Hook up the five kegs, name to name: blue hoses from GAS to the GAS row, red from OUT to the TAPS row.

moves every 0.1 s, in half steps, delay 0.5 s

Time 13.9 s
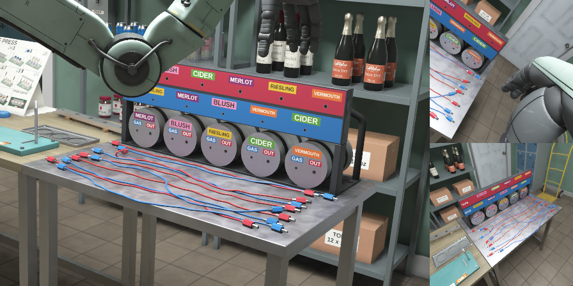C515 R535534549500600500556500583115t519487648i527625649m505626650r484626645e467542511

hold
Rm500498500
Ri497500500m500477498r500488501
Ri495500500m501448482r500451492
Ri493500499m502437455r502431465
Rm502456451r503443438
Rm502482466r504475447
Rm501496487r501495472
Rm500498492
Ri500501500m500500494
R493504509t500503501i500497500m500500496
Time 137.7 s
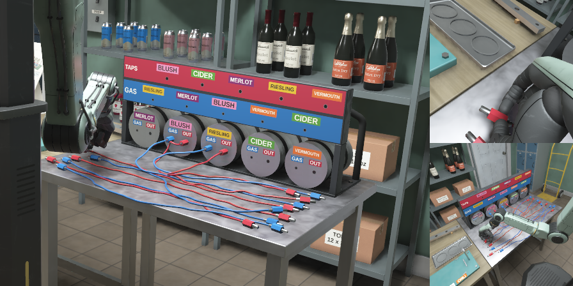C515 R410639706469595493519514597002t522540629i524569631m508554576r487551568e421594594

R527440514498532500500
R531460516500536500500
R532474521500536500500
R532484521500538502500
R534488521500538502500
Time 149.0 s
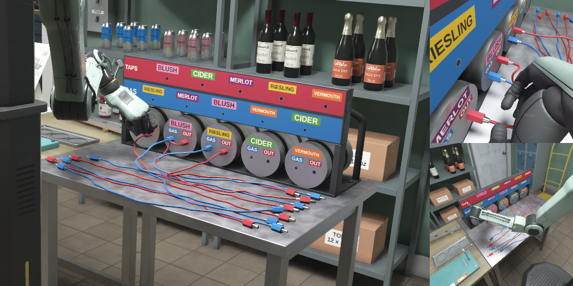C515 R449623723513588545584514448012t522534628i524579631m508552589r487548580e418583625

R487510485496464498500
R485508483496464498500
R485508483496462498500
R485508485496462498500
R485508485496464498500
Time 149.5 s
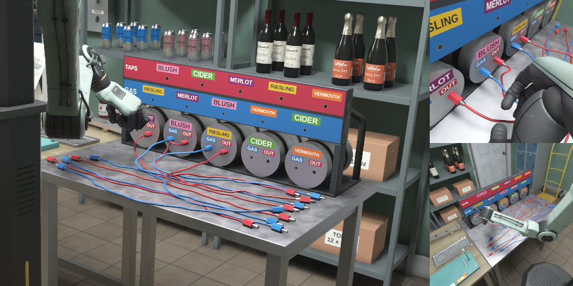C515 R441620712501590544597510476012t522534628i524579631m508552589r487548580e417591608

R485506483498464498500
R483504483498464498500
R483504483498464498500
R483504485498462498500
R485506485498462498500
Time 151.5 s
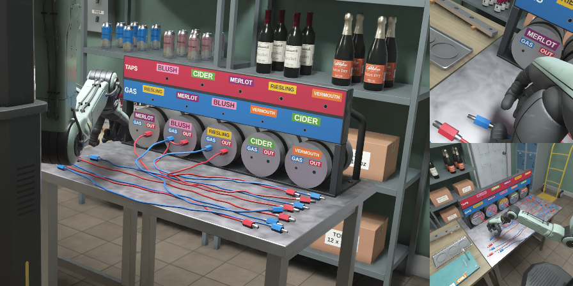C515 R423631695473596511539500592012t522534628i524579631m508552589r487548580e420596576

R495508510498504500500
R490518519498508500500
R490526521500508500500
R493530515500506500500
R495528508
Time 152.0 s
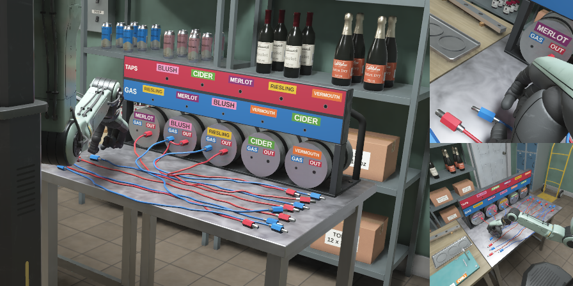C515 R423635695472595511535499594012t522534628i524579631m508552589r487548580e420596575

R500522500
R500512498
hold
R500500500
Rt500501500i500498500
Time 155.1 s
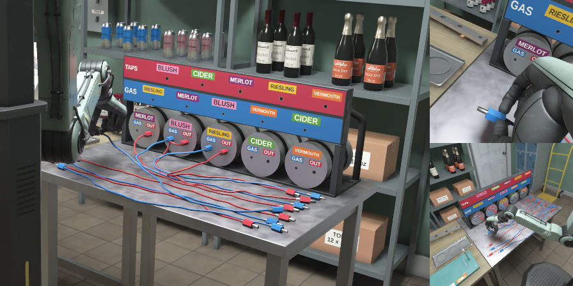C515 R422622700475595518555499584003t522539628i525569631m508552585r487549576e421596580

R517496535500536502500
R521498542500536502500
R524498546502538500500
R528500548502538500500
R530502549502536500500
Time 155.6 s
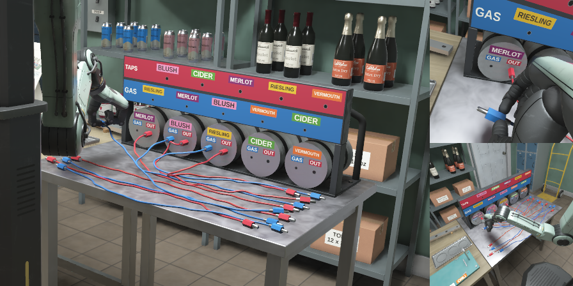C515 R425618708482595527581499559003t522539628i525569631m508552585r487549576e419595591

R527504542500536500500
R519504534502536500500
R512506525502536500500
R507508517502538500500
R501508508502538500500
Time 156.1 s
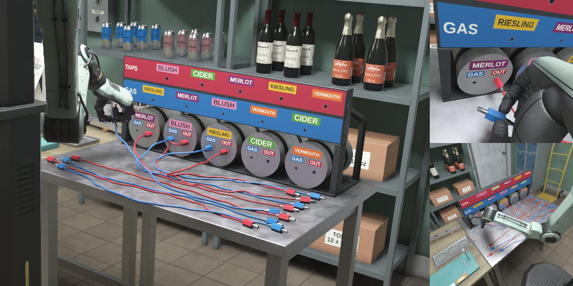C515 R431618720491594533596500527003t522539628i525569631m508552585r487549576e417591607

R496508502500536500500
R492510495500536498500
R491514493502536498500
R496532500502536500500
R503546510500532500500
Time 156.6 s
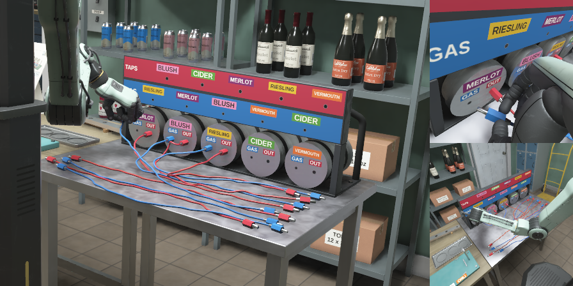C515 R437620729503593535600500491003t522539628i525569631m508552585r487549576e415584623

R509546515500524500500
R509536515502518500500
R506520506
R502504502500502500500
hold
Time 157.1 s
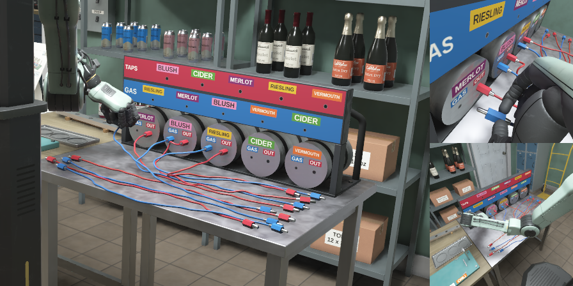C515 R436625728516593534590500457003t522539628i525569631m508552585r487549576e411578634

hold
hold
hold
hold
hold
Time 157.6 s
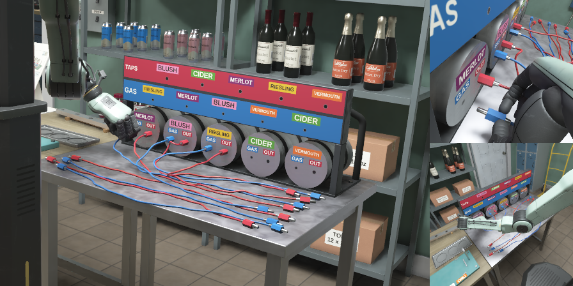C515 R438633731521592532583500445003t522539628i525569631m508552585r487549576e410572642

hold
R505500508500502500500
R509500517500506500500
R509498519
R507498515500502502500
R507498511
R507498509
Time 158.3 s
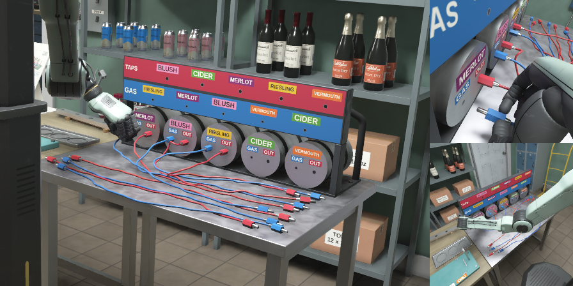C515 R438632731521592532583500445003t522539628i525569631m508552585r487549576e410572642

R507500509
R505500508
hold
R502498502
hold
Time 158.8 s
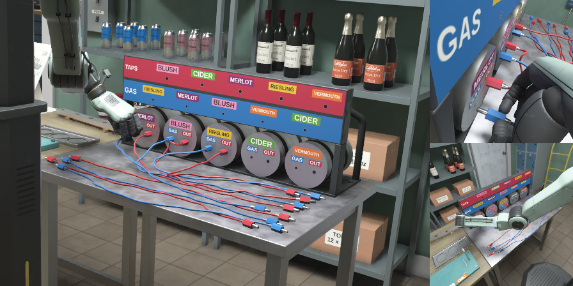C515 R440632735522593531582500442003t522539628i525569631m508552585r487549576e411566648

hold
hold
R502496502500498500500
R502492504500496500500
R504492506502494500500
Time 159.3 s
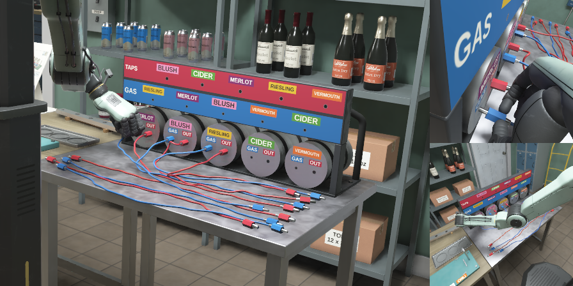C515 R441632736522593531582500442003t522539628i525569631m508552585r487549576e411565650

R505494508502496498500
R507496511502498498500i501495498
R507498515502498498500
R505500510502500498500t501505499i501493497m500500498r500500498
hold
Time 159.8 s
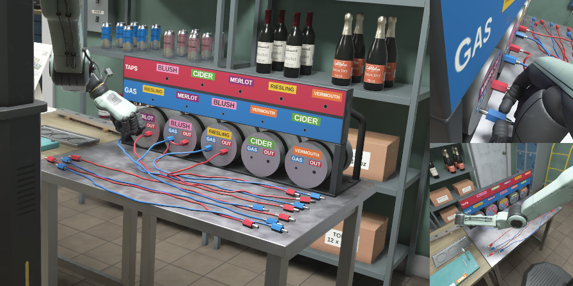C515 R441632737521593531583500444002t522539628i525569631m508552585r487549576e411566649

Rt501506498i501493496m500500498
Rt502507497i502492496r500500499
hold
R502498506t502509496i502491495m500500499r500500499
R503498512
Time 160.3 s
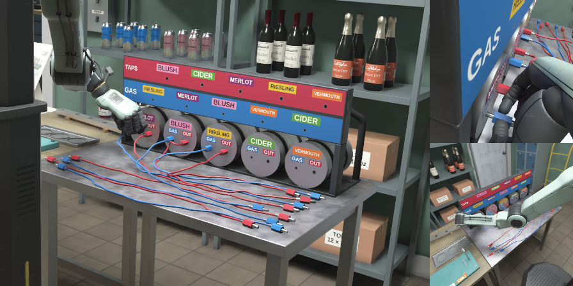C515 R442631739522592534584500445002t522539628i525569631m508552585r487549575e412565649

Rt502510496i501490494m500501498r500501498
hold
hold
R502500502t503511495i503489494m500500499r500500499
R500502500t503512494i503488493m500500498
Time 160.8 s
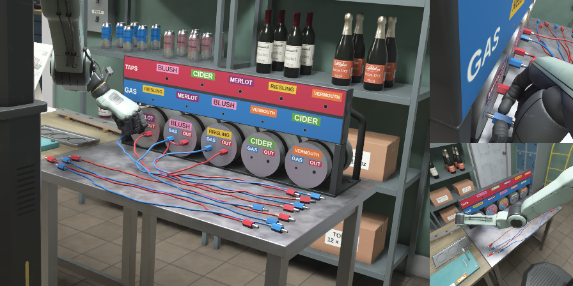C515 R443631739522592534584500445002t522539629i525569631m508552583r487549573e412565649

R500502500
Rt503513494i501487492r500501499
hold
Rt503514493i501486491m500500499r500501498
hold
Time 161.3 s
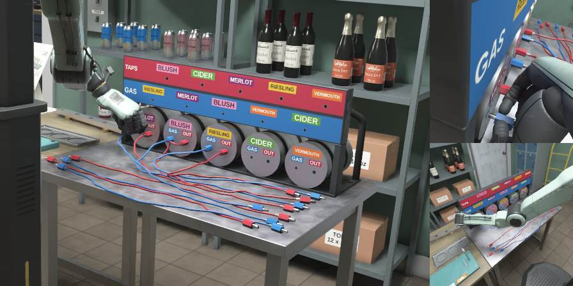C515 R443631740522592534584500445002t521539629i525569631m508553580r487550571e412564650

Rt503515492i500485490m500500498
Rt503515492i498484490
Rt503514493i496485490r500500499
R496498504t504512495i495487492m500501499
R494498500t505510496i495489493
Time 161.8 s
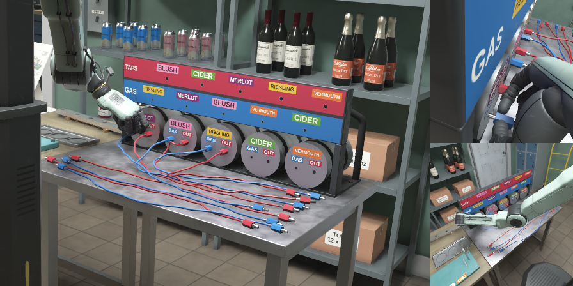C515 R443631739522592534584500445002t522539629i527569631m508553579r487551570e412565650

Rt505508496
Ri498491495
Rt501505497i499495498
Rt498504497i499499499
Ri500499499m500499501r500500501
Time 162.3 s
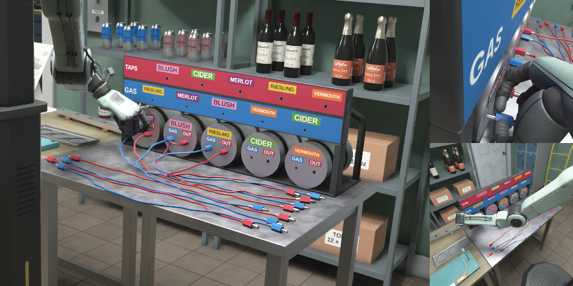C515 R443631739522591534583500445001t521540629i532568631m508554576r487551568e412565650

Rt499504498m500499502r500499502
Rt500503499m500499503
Rr500499502
Rt501504498i501495498m500500502
Rt501507497i501493497m500501500
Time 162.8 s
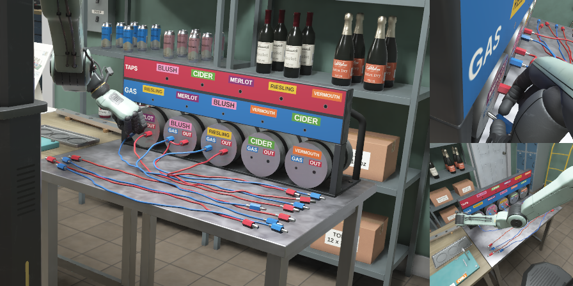C515 R443631739522591534584500445003t524538630i525568630m508554576r487551568e412565649

Rm500501498r500501498
Rt500508496i501492496
Rm500500498r500501498
hold
hold
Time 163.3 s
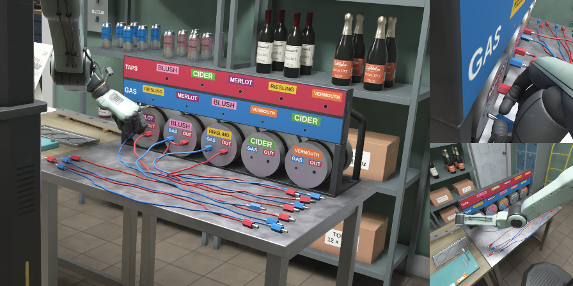C515 R443631739522592534584500445002t523539629i524569630m508553579r487550570e412565649

R494502494
R489502485
R487502483498496502500
R487504483496490504500
R485506485494486506500
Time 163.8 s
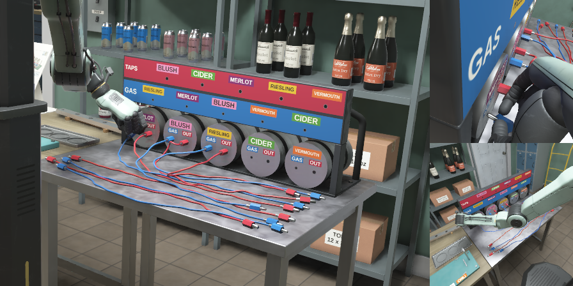C515 R443631739522592534584500445003t523539629i524568631m508554577r487551568e412565649

R485506487492484505500
R485504489492484505500
R485504491492484505500
R485504489491484507500
R483504489491482507500
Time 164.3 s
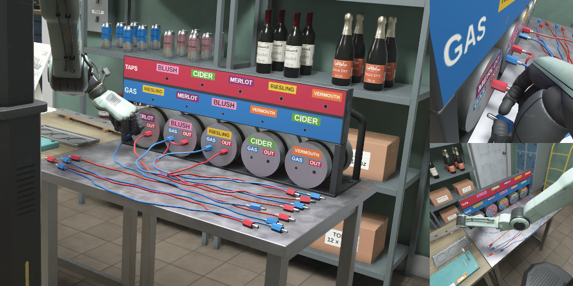C515 R440632736519592533586500448003t523539629i524568631m508554577r487551568e411569645

R485506489490482505500
R485506489490484503500
R485504489490484505500
R485508489492484505500
R491520491494488504500
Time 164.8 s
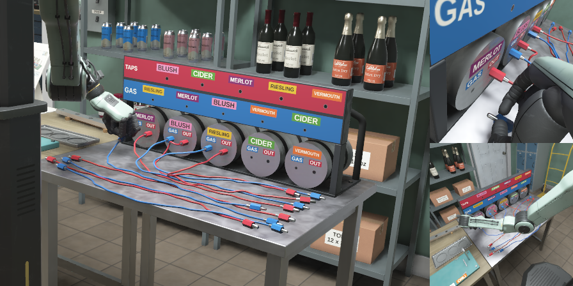C515 R435633732509596528593502462003t523539629i524568631m508554577r487551568e412574639

R494530496496492502500
R496530500
R498526500t500506497i501494497m500500499r500500499
R500514500t500502499i500498499r500500499
Rt500499500i500501500m500500501r500500501
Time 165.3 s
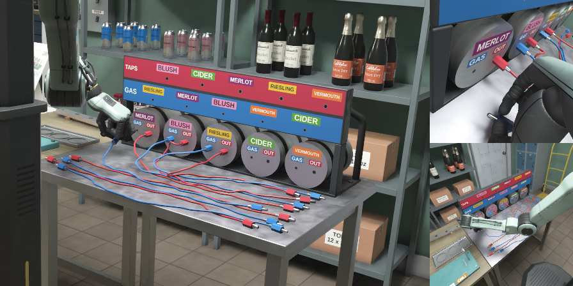C515 R430635729501598519597504478003t523539629i524568631m508554577r487551568e412577635

Rm500500501r500500501
Rt500498500i500502500
hold
Rt500497500i499505500m500499504r500499503
Rt500494501i499508500m500499507r500499506
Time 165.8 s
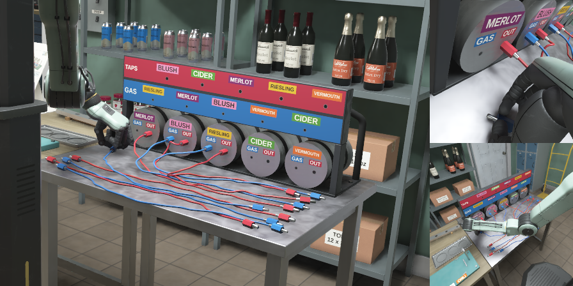C515 R429642728499598518598504481003t523539629i524568631m508554576r487551567e412577635

Rt500496500i499507500m500500507r500499506
Rt500499500m500500507r500499506
R500498500m500500505r500498505
R500486500m500499504r500499504
R496474498502500498500
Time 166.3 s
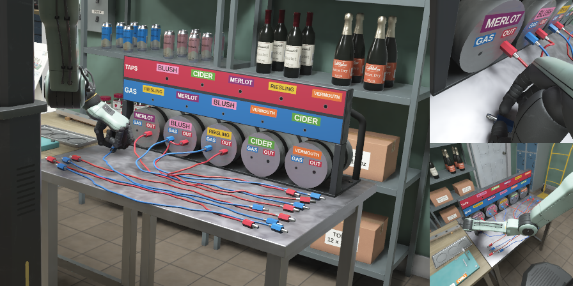C515 R429642728499598518598504481006t523537629i524571631m508553578r487551569e412577635

R487474485508500495500r500500501
R478480474515500493500
R480488474515500493500
R485492481511500493500
R493498489
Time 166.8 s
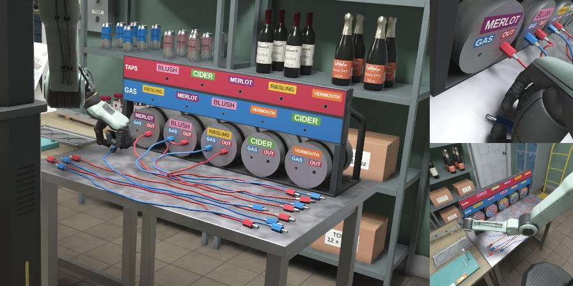C515 R429641728499598518598504481012t523534629i523578631m508553588r487549579e412577635

hold
hold
hold
R510506503500498500500
R517516507502494500500
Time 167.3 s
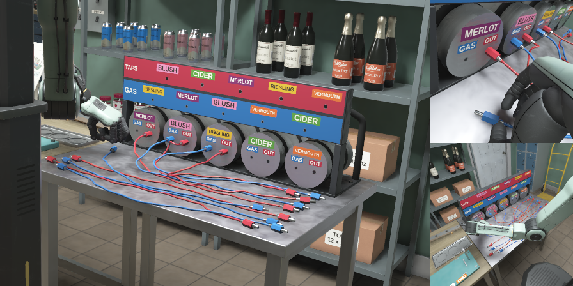C515 R425635723505596528598500481012t523534629i523578631m508552589r487549580e410583625

R517526507502492500500
R512528505
R506526502500498500500
R502520500
R500512500
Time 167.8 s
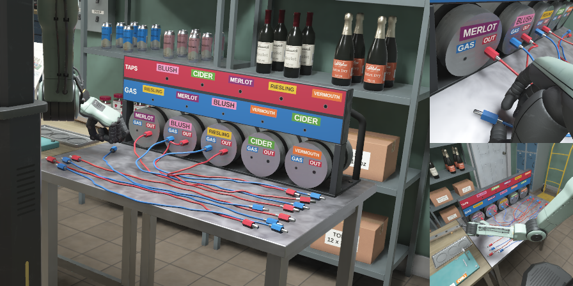C515 R426636723505596528598500482012t523534629i523578631m508552589r487549580e410583625

hold
hold
Rt499502500i500498500
Rt500505500i501495500
Ri501495500
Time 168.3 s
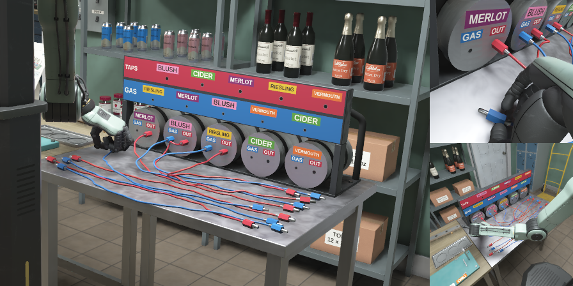C515 R428643725504596529599500486012t523534629i523578631m508552589r487549580e411584624

Ri501494500
Ri501495500
Rt499501500i500495500
Rt499502500i500494500
Rt500501498i500497498
R500498498t501502498m500500498r500500498
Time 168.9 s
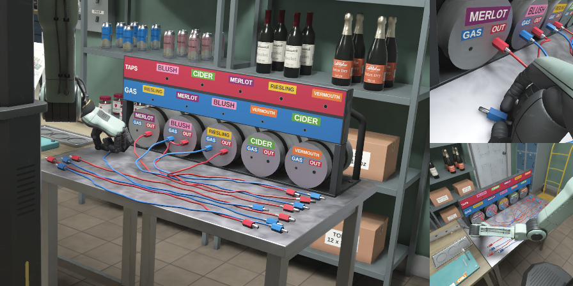C515 R428643725504596529599500486006t522538629i524574631m508552589r487549580e411584624

R500490500t501505498i501495498m500500497r500500497
R500480500
R500474500m500500498r500500498
R500476500t500506498i501495497
R500486500t500507498i501494497m500500498r500501498
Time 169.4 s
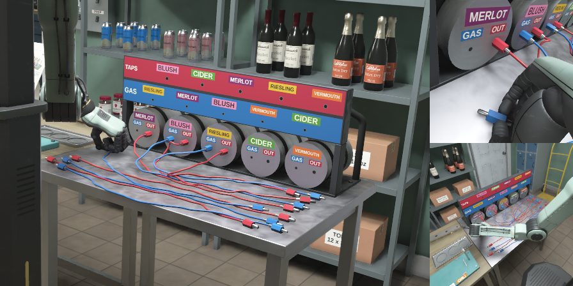C515 R428643725504596529599500486002t522538629i524568632m508552589r487549580e411584624

Rt500508497i501493497
hold
Rt501508496i502492496m500501498r500500499
R500498500
R502496500502504500500t502510496i502491495m500500498r500500498
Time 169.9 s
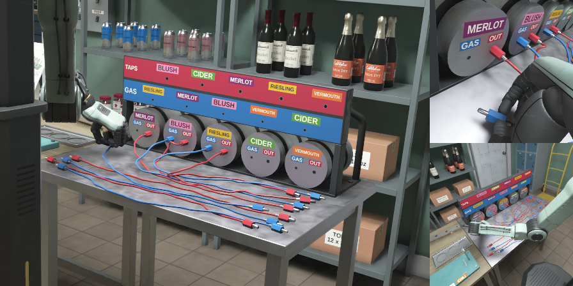C515 R428638725504596529599500486002t522539629i525568631m508552586r487549576e411584624

R504494502502510500500t501510495i501490494m500500498r500501498
R506492502504518498500t501509496i501491495m500500496r500501497
R508488505504522498500r500501497
R508488503504524498500m500500497r500501497
R510486505504526498500m500501497r500501497
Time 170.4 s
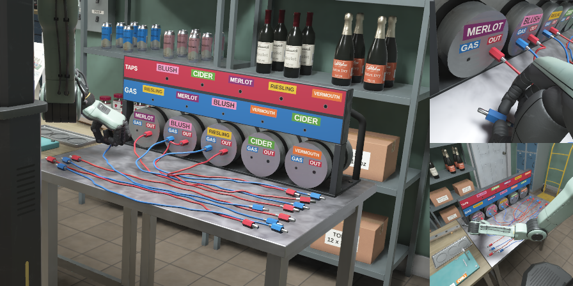C515 R428638724504596529599500486002t522539629i525568632m508553583r487549574e411584624

R510488505504526498500
R510486505504526498500
R515488511504524498500
R521488520504520498500
R522492522502514498500
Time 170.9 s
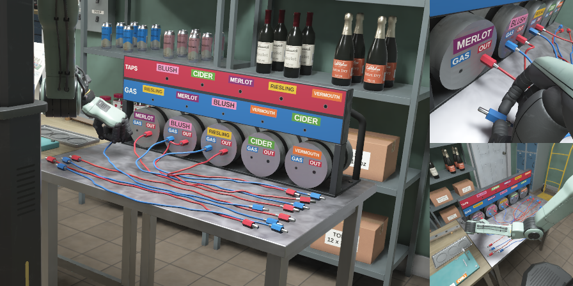C515 R430635725510594532595500469001t523540629i525568632m508553578r487551570e410581629

R520498522
R513500513500502500500
R506498504
hold
hold
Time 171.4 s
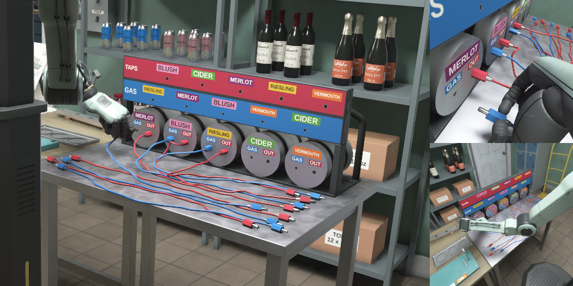C515 R435632728519593532585500448002t523540629i525568632m508554576r487552568e410575638

R503500508498500502500
R509500517496498504500
R511500517496498504500i502490494
R509500513i502491495
R507498513
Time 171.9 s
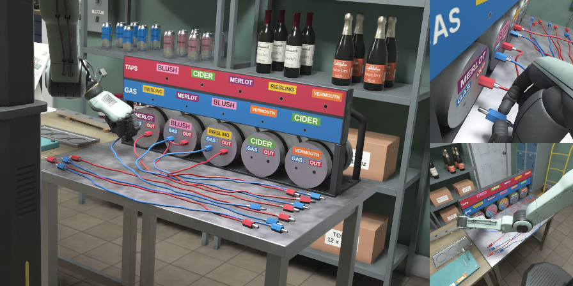C515 R438631731521592532584500445002t523540629i525568632m508554576r487552568e411572642

R507500509
R507500509
R505500508
R504498506500500500500i501490494
R502498504t501511495i501489493
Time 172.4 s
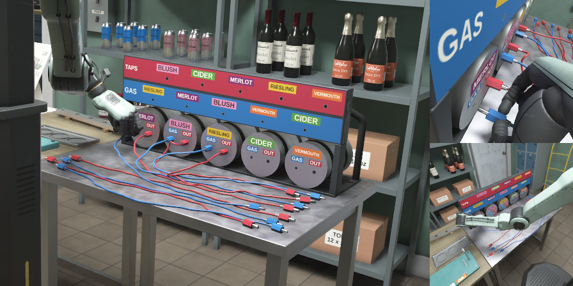C515 R440632735518594530584500446002t523540629i525568632m508554576r487552568e411568646

Rt501512494i502487492
Rt502514493i503486491
Rt502515492i503484490
Rt502517492i504483489
R500496504502500498500
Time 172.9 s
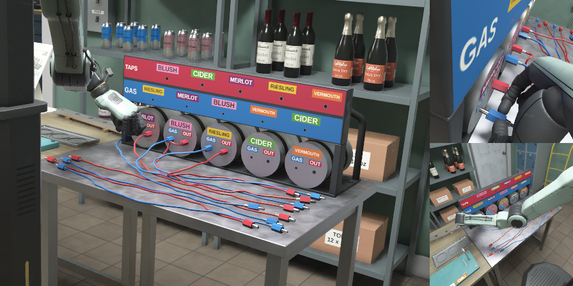C515 R441632737519594529584500446002t522540629i525568632m508554576r487552568e412566649

R500490506504500496500
R504490506506500496500
R505492510506500496500
R507492515506500496500
R509492517506500496500
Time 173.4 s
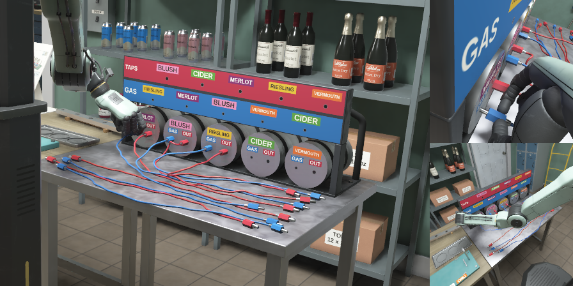C515 R441632737519594529584500446002t523540629i526568632m508554576r487552568e412565649

hold
hold
R501494508502500500500
hold
Rt504513494i503486492
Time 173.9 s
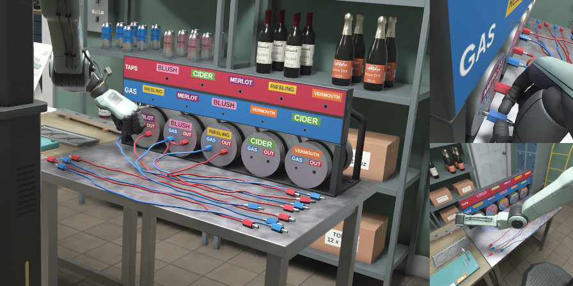C515 R442631738521592533584500446002t521540630i524568632m508554576r487552568e412566649

R500496504t501504498i501495497
R498498500t500499500i500501500
R498500500
R498502498t500499500i500501500
R493504491502500498500t500498500
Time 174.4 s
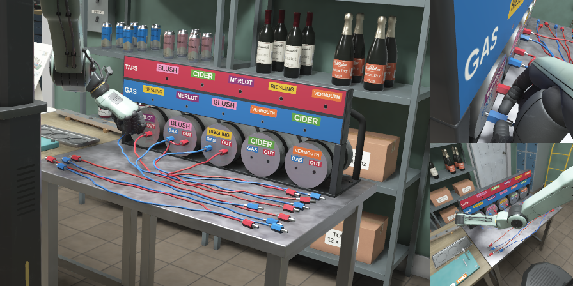C515 R442631739522592534584500445002t520540630i524568632m508554576r487552568e412566649

R487506485504500496500t500496500i500503500
R485506483506500496500t500494500i499508499m500499504r500499503
R487506483506500496500t501494500i499510498m500498508r500498507
R493504489t501498499i499506498m500498509r500497508
Rt501501499i500501499m499500507r500499506
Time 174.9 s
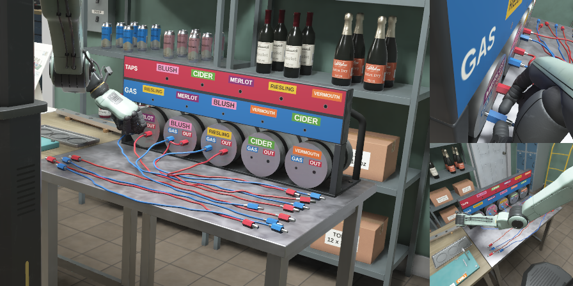C515 R442631738522591535584501445004t521539630i524570632m508554576r487552568e412566648

Rm499501505r500499505
Rm500501504r500500504
Rt500504500i500496500
Ri500495500
hold
